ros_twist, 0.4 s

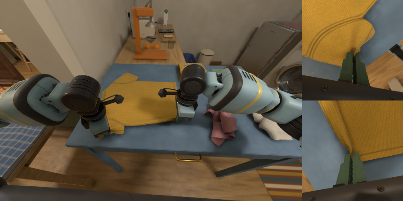R 473 -104 830, 1 0 -100, 100 -1 1, 3. L 396 193 834, 0 5 -100, -86 -51 -3, 4. Base. Head 3 48. Camera 219 4 1223, 67 3 -74, 5 -100 0

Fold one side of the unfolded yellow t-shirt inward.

right_twist: {linear: {x: -0.089, y: 0.000, z: 0.005}, angular: {x: 0.00, y: 0.00, z: 0.00}}
right_gripper: {position: 0.002}
left_twist: {linear: {x: -0.089, y: 0.002, z: 0.009}, angular: {x: 0.16, y: 0.00, z: -0.08}}
left_gripper: {position: 0.003}
cmd_vel: {linear: {x: 0.000, y: 0.000}, angular: {z: 0.000}}
head: {pan: 0.00, tilt: 0.00}
